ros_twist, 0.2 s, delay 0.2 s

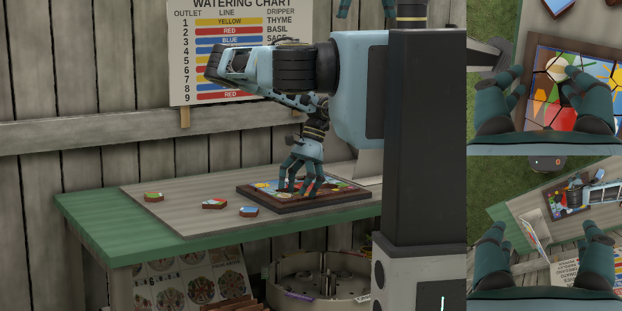R 442 -37 504, 0 0 -100, 0 100 0, 112, tips 19 -66 131, 19 66 131, -19 66 131, -19 -66 131. L 369 160 58, -21 34 -92, 87 50 -1, 60, tips 19 38 131, 19 -39 131, -19 -39 131, -19 39 131. Base. Camera -1264 549 545, 96 -13 -23, -14 -99 -1

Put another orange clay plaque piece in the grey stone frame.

right_twist: {linear: {x: 0.000, y: 0.000, z: 0.000}, angular: {x: 0.00, y: 0.00, z: 0.00}}
right_gripper: {position: 0.112}
right_thumb: {thumb_x: 0.000, thumb_y: 0.000, thumb_z: 0.000}
right_index: {index_x: 0.000, index_y: 0.000, index_z: 0.000}
right_middle: {middle_x: 0.000, middle_y: 0.000, middle_z: 0.000}
right_ring: {ring_x: 0.000, ring_y: 0.000, ring_z: 0.000}
left_twist: {linear: {x: 0.007, y: 0.127, z: 0.022}, angular: {x: -0.01, y: -0.01, z: 0.20}}
left_gripper: {position: 0.052}
left_thumb: {thumb_x: 0.000, thumb_y: -0.007, thumb_z: 0.000}
left_index: {index_x: 0.000, index_y: 0.006, index_z: 0.000}
left_middle: {middle_x: 0.000, middle_y: 0.008, middle_z: 0.000}
left_ring: {ring_x: 0.000, ring_y: -0.005, ring_z: 0.000}
cmd_vel: {linear: {x: 0.000, y: 0.000}, angular: {z: 0.00}}
